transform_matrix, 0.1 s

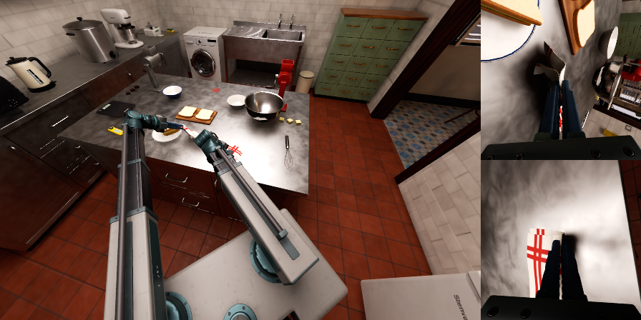R 528 -267 42, 9 -51 -85, -36 78 -51, 3. L 826 -98 103, 15 -79 -60, 28 -54 79, 3. Camera 28 -37 701, 54 -31 -78, -49 -87 0
right matrix: -0.928 -0.363 0.085 0.528 -0.353 0.781 -0.515 -0.267 0.120 -0.508 -0.853 0.042; gripper: 0.003
left matrix: 0.948 0.281 0.153 0.826 0.288 -0.545 -0.787 -0.098 -0.138 0.790 -0.597 0.103; gripper: 0.003

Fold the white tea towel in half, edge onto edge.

right matrix: -0.941 -0.310 0.139 0.532 -0.333 0.764 -0.553 -0.269 0.065 -0.566 -0.822 0.049; gripper: 0.000
left matrix: 0.963 0.198 0.186 0.827 0.255 -0.431 -0.866 -0.108 -0.091 0.881 -0.465 0.134; gripper: 0.000
